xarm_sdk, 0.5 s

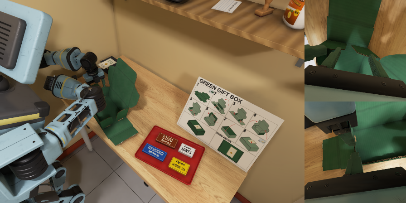R 452 137 85, 66 -12 -74, -18 -98 0, 0. L 536 125 88, 3 0 -100, 98 -18 3, 75. Base. Camera 122 -731 902, 50 47 -72, 69 -72 0
right.set_servo_cartesian([452.5, 137.1, 84.9, -179.9, -42.0, -10.5])
right.set_gripper_position(0)
left.set_servo_cartesian([535.7, 124.7, 88.0, 178.1, -0.1, 79.4])
left.set_gripper_position(577)
base.move(0.0, 0.0, 0.0)

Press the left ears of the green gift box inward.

right.set_servo_cartesian([458.1, 136.3, 80.7, -179.9, -42.1, -11.0])
right.set_gripper_position(1)
left.set_servo_cartesian([518.2, 125.9, 71.9, 179.9, -0.2, 79.4])
left.set_gripper_position(542)
base.move(0.0, 0.2, 0.0)
